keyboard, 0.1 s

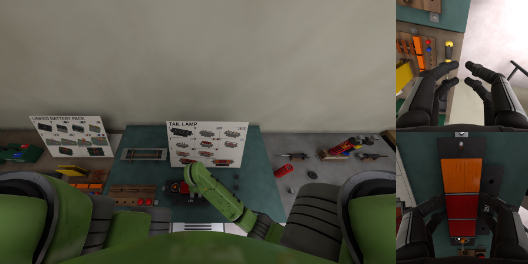R -9 771 152, 0 100 1, 1 1 -100, 53, tips 19 -35 146, 18 35 146, -18 34 146, -18 -35 146. L -587 693 -10, -15 99 0, 14 3 -99, 10, tips 18 13 146, 18 -13 146, -18 -13 146, -18 13 146. Base. Head 0 57. Camera 817, 0 84 55, 100 0 0

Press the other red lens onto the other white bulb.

R> d1 f2 s1 x15 L> x1
